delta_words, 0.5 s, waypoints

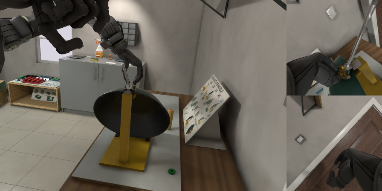R -61 29 265, 63 77 -10, 76 -64 -11, 11, tips 14 23 91, 14 56 92, 5 36 62, -8 34 55, -17 33 50. L -27 214 759, -1 100 -1, -100 -1 7, 12, tips 13 -27 104, 17 -53 106, 4 -50 105, -10 -52 102, -24 -54 92. Base. Camera 538, 3 33 94, 100 -8 0

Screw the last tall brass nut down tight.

R right 0 open 1t500500500i501499500m500500500r500500499l500500499 L left 1 down 8 near 1 ccw 23 open 1t500501500i500501499m500499500r500500500l500500500 B500500500
